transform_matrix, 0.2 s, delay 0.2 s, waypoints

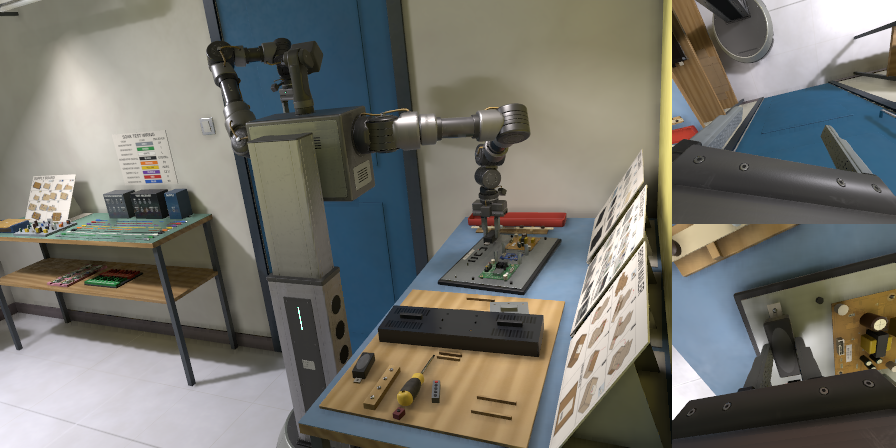R 385 -483 45, 0 0 -100, -10 -99 0, 31. L 430 289 509, 0 0 -100, 44 90 0, 110. Base. Camera -1466 -955 738, 82 49 -30, 47 -87 -15
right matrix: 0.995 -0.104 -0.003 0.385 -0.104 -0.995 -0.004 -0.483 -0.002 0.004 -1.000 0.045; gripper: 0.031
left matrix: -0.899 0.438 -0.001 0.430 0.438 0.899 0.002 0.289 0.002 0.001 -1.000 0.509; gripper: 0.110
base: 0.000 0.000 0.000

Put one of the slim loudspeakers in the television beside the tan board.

right matrix: 0.996 -0.090 0.003 0.385 -0.090 -0.996 -0.003 -0.483 0.003 0.003 -1.000 0.038; gripper: 0.019
left matrix: -0.899 0.438 -0.001 0.430 0.438 0.899 0.002 0.290 0.002 0.001 -1.000 0.509
base: -0.001 0.000 0.000
